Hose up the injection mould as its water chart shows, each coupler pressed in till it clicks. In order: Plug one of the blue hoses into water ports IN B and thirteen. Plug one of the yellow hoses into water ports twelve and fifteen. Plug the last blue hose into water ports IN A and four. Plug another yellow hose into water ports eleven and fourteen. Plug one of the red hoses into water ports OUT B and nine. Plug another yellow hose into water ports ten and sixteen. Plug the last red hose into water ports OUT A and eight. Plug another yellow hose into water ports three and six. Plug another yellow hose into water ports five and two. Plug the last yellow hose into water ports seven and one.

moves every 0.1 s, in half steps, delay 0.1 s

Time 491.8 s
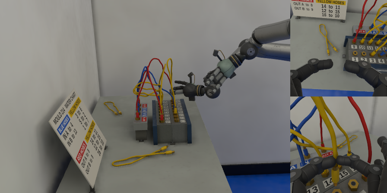C517 R525633704414507551551500586000t500487630i523575646m500503632r477575646e631585715 L556605622418558502502500600017t500518629i523399631m500483631r477399631e632539553

Ri500502499r500502499
R504498504 L504498504
hold
R504498502
hold
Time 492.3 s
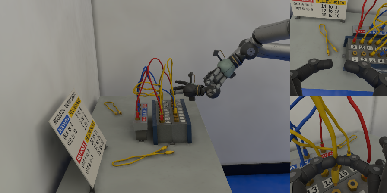C517 R525633705414507551551500586000t500487630i523577645m500503632r477577645e631584715 L556604622418557502502500600017t500518629i523399631m500483631r477399631e631539553

hold
hold
R512506496
R522514491
R518518493
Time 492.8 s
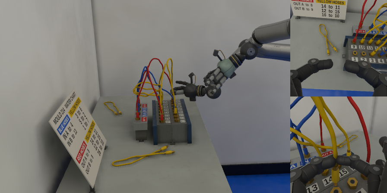C517 R527634704414507551551500586000t500487630i523577645m500503632r477577645e631585716 L556605622418557502502500600017t500518629i523399631m500483631r477399631e631539553

R506516498
R500512500 L502498500
R496510502
R496510504
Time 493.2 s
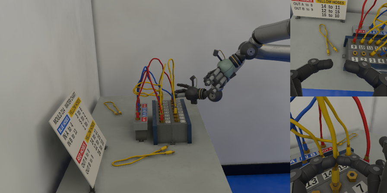C517 R527638703414507551551500586000t500487630i523577645m500503632r477577645e631588715 L556604622418557502502500600017t500518629i523399631m500483631r477399631e631539553

R496510504
R498510500
R500510498
R502512496
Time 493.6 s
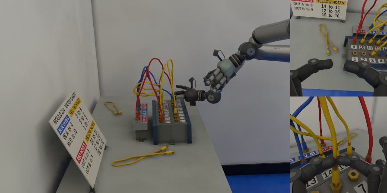C517 R526640703414506551551500586000t500487630i523577645m500503632r477577645e630588714 L556604622418557502502500600017t500518629i523399631m500483631r477399631e631539553

R504512492t500513492m500481486
R506510492t500515490i500501500m500478483
Rt500516489m500476480
Rt500518487m500474477
